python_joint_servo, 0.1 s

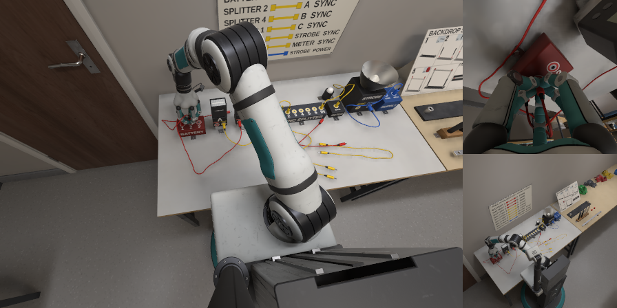R joints -25 45 84 11 65 -151, 549 276 832, -28 6 -96, -94 16 29, 7, tips 0 -12 142, 10 -4 142, 7 8 142, -7 9 142, -11 -3 142. Torso joints 614. Base. Camera 4 178 1539, 44 -8 -90, -17 -99 0
arm.servo_j([-0.434, 0.794, 1.465, 0.194, 1.127, -2.639])
arm.gripper.move(0.007)
arm.move_thumb(0.000, -0.012, 0.142)
arm.move_index(0.010, -0.004, 0.142)
arm.move_middle(0.007, 0.008, 0.142)
arm.move_ring(-0.007, 0.009, 0.142)
arm.move_little(-0.011, -0.003, 0.142)
torso.move(0.614)
base.move(0.000, 0.000, 0.000)

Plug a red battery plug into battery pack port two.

arm.servo_j([-0.435, 0.801, 1.464, 0.191, 1.124, -2.632])
arm.gripper.move(0.017)
arm.move_thumb(0.000, 0.009, 0.127)
arm.move_index(-0.020, 0.006, 0.115)
arm.move_middle(-0.012, -0.017, 0.115)
arm.move_ring(0.012, -0.016, 0.115)
arm.move_little(0.020, 0.006, 0.114)
